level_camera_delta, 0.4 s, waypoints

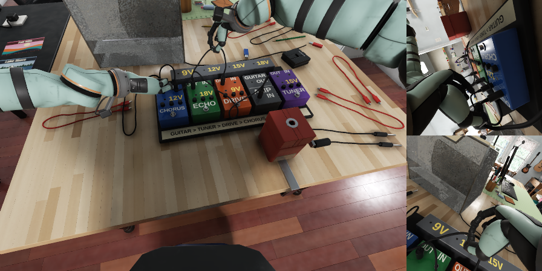R 30 315 495, -33 94 -6, -18 0 98, 0, tips 16 31 91, 19 42 92, 5 38 53. L -123 362 410, 16 51 84, -99 2 17, 13, tips 14 -21 90, 14 -58 92, 6 -36 62. Base. Head -1 44. Camera 472, 1 84 54, 100 -1 0

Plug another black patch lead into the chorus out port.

R500500500500500500501t499507496i498494496m500500500 L496439478500500500501t500500500i500500500m500499499 B500500500
